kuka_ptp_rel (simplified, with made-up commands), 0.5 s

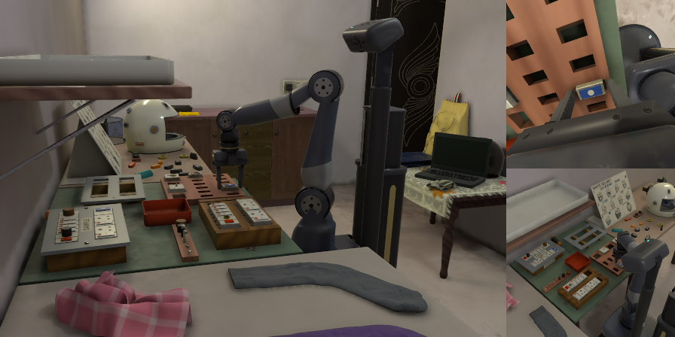R joints 33 2 104 0 75 -125, 308 -160 18, -1 0 -100, -100 -4 1, 62. Torso joints 309. Base. Camera 614 1330 462, -24 -94 -25, -97 25 1

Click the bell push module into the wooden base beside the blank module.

PTP_REL {A1 0.01, A2 0.04, A3 0.01, A4 -0.02, A5 0.00, A6 0.40}
GRIP(39.1)
